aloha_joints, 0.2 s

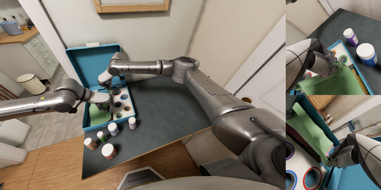R joints 81 27 -72 89 83 -51 -28, 679 122 111, 31 0 -95, -14 99 -4, 0, tips 17 43 136, 26 54 135, 5 52 135, -11 51 132. L joints 62 68 -69 136 78 -44 -1, 491 113 97, 4 -4 -100, -15 99 -5, 0, tips 18 -46 133, 26 -58 137, 5 -54 135, -11 -51 131. Torso joints 711. Base. Head -12 46. Camera 136 -14 561, 68 -14 -72, -20 -98 0
[1.088, 1.194, -1.208, 2.371, 1.365, -0.775, -0.016, 0.00, 0.018, -0.046, 0.133, 0.026, -0.058, 0.137, 0.005, -0.054, 0.135, -0.011, -0.051, 0.131, 1.405, 0.469, -1.261, 1.545, 1.441, -0.882, -0.484, 0.00, 0.017, 0.043, 0.136, 0.026, 0.054, 0.135, 0.005, 0.052, 0.135, -0.011, 0.051, 0.132, 0.711, 0.000, 0.000, 0.000, -0.202, 0.799]

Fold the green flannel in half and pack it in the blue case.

[1.083, 1.189, -1.210, 2.371, 1.352, -0.773, -0.011, 0.00, 0.021, -0.074, 0.119, 0.020, -0.035, 0.126, 0.005, -0.043, 0.130, -0.011, -0.051, 0.132, 1.407, 0.469, -1.267, 1.546, 1.435, -0.886, -0.483, 0.00, 0.022, 0.079, 0.120, 0.021, 0.037, 0.128, 0.005, 0.044, 0.131, -0.011, 0.051, 0.132, 0.711, 0.000, 0.000, 0.000, -0.203, 0.799]
